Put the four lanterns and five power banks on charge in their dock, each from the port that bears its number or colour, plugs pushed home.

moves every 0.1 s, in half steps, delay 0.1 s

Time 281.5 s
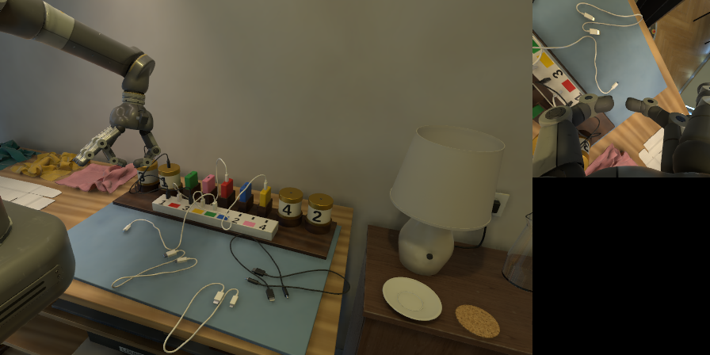C527 R405603463492593464416474452017t500476657i530623658m500517658r470622659e375500404

R477562514482546485500
R486570510482546485500m500504502
R491580506483546483500i500505496
R495586505483544483500i500505496
R495588503486538485500
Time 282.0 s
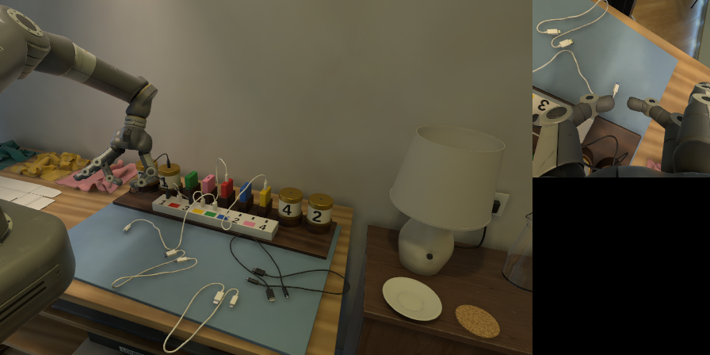C527 R399622466488587452401485497019t500478658i530621660m500520660r470625657e383518412

R496586501490528488500
R496572501495516493500
R498554502
R498534502
R500518502
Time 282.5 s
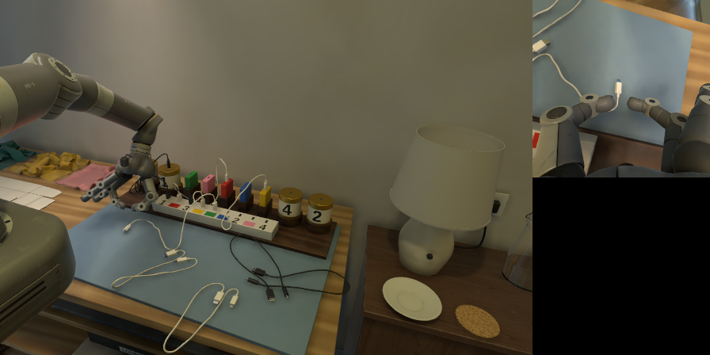C527 R398642467486584448401493515019t500477658i530625657m500520660r470625657e392538416

R500508502
R500502500500500500500
hold
hold
hold
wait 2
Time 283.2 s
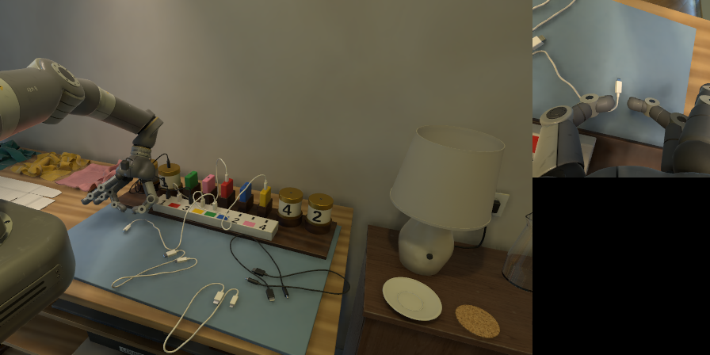C527 R398643467486585449401493515019t500477658i530625657m500520660r470625657e393540416

R501512494m500501500
R500524488
R499530486
R500530488
R502528490
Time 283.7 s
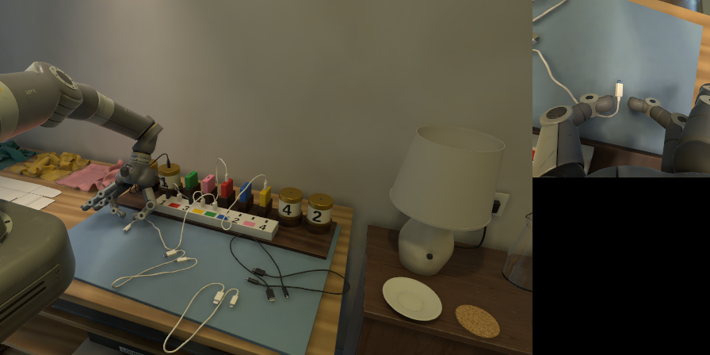C527 R398649465486585449401492515020t500477658i530625657m500520660r470625657e392542415

R501522494
R498516500
R500512500
R504506499
R508502499
